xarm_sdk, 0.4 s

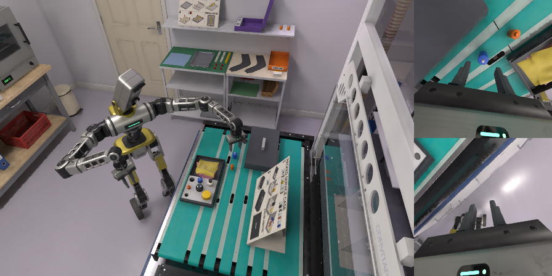R 449 -179 174, 27 5 -96, 25 -97 2, 31. L 514 492 96, 0 0 -100, -18 -98 0, 54. Base. Camera 1404 -247 1370, -60 36 -71, 55 84 -4
right.set_servo_cartesian([449.2, -179.0, 174.0, 178.6, -16.1, 14.7])
right.set_gripper_position(241)
left.set_servo_cartesian([514.4, 492.4, 96.5, -179.8, 0.1, -10.1])
left.set_gripper_position(415)
base.move(0.0, 0.0, 0.0)

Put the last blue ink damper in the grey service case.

right.set_servo_cartesian([424.6, -239.4, 182.5, 177.1, -14.9, 10.8])
left.set_servo_cartesian([513.4, 492.4, 97.0, -179.7, 0.0, -10.1])
base.move(-0.3, 0.0, 0.0)
